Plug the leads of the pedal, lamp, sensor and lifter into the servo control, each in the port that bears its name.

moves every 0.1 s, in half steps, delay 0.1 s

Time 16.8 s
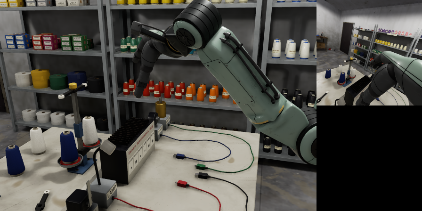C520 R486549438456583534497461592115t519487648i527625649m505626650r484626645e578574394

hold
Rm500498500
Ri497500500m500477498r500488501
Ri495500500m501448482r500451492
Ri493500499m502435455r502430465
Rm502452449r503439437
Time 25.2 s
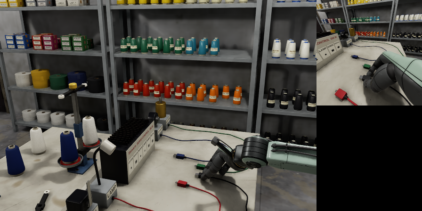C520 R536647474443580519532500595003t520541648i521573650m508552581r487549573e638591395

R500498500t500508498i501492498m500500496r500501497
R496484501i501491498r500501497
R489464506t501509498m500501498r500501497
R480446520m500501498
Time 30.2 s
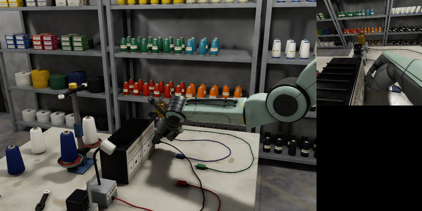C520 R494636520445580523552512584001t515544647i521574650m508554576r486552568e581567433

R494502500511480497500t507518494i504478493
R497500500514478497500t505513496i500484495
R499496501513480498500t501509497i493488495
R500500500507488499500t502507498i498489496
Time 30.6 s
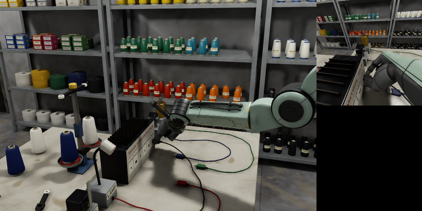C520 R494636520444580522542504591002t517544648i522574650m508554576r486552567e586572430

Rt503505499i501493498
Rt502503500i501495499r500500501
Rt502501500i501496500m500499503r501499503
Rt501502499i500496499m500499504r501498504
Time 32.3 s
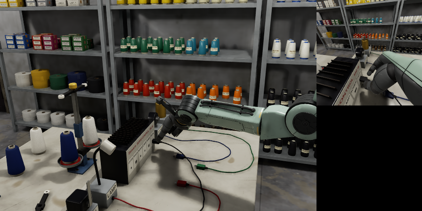C520 R501628514444580523539502592008t518537648i520577650m509552584r486550573e596579422

R536496418501506501500t501496501i500502500m499500503r500498505
R536500412501506499500t501496500
R536502412t501497500m500500503
R536502412500504500500
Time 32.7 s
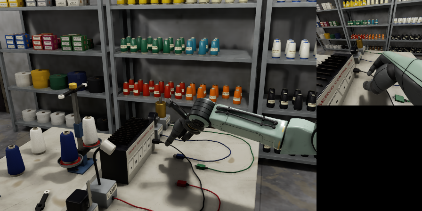C520 R510627496445580525543501590012t519534649i521578650m508552587r486548579e608586410

R536504412500506500500m500500502
R535506413501504499500m500500501
R535512416501502499500
R535520419500502500500
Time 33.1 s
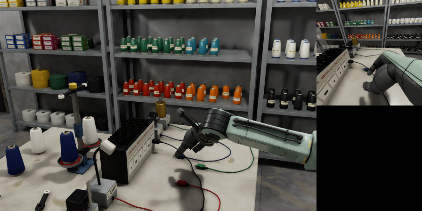C520 R518628477447580528546500589013t519533648i521579650m508552589r486548579e619589402

R531524426
R524522439
R518518453
R514514466
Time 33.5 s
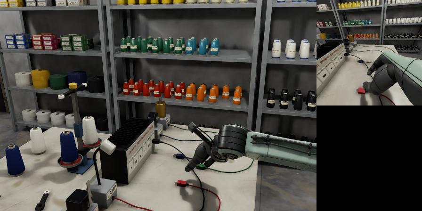C520 R524632462447580529547500588013t519533648i521579650m508552589r486548579e628590398

R508508480
hold
R501502499
hold
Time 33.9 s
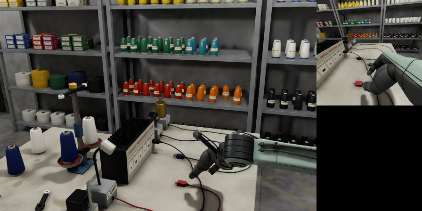C520 R526634458447580528547500588013t519533648i521579650m508552589r486548579e630590398

R500500500
R496502501500498500500
R487512507500494500500
R480524514500490500500
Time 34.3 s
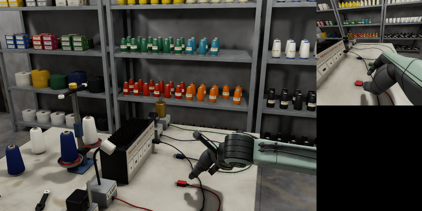C520 R524635459446580527545500589013t519533648i521579650m508552589r486548579e629590398

R475532517500486500500
R473536516500484500500
R477536514500488500500
R483532509500494500500
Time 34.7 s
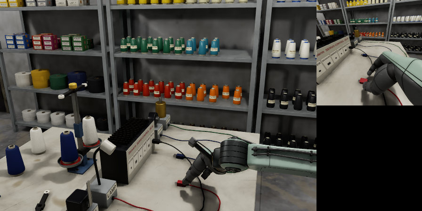C520 R519643462444580521535500594013t519533648i521579650m508552589r486548579e626590399

R490526504
R496518501
hold
hold
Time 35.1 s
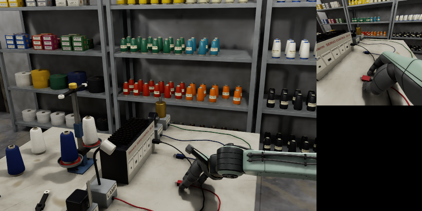C520 R517647463444580521535500594013t520534648i521579650m508552589r486548579e624590399

hold
Rt499500500i500497499
Rt499504500i500494500
hold
Rt499504500i500495500
